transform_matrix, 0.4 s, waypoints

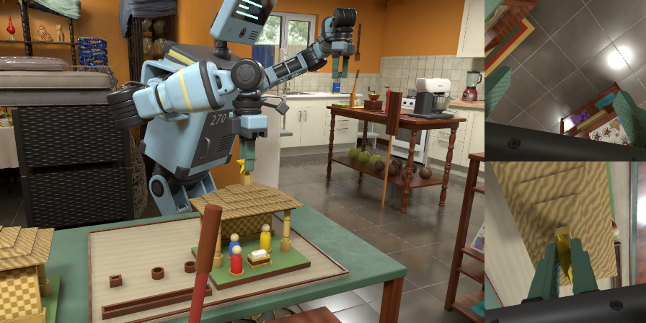R 482 -466 246, 1 -1 -100, 83 -56 2, 13. L 468 252 448, 0 0 -100, 0 100 0, 110. Base. Camera 907 -1187 467, -50 83 -25, 85 52 2
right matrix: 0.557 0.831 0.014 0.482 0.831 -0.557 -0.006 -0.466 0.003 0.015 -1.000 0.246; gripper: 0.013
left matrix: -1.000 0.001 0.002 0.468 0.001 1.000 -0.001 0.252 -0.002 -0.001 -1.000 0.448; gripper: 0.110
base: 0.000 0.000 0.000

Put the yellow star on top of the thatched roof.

right matrix: 0.557 0.831 0.012 0.482 0.831 -0.557 -0.009 -0.466 -0.001 0.015 -1.000 0.249; gripper: 0.028
left matrix: -1.000 0.001 0.002 0.468 0.001 1.000 -0.001 0.251 -0.002 -0.001 -1.000 0.448
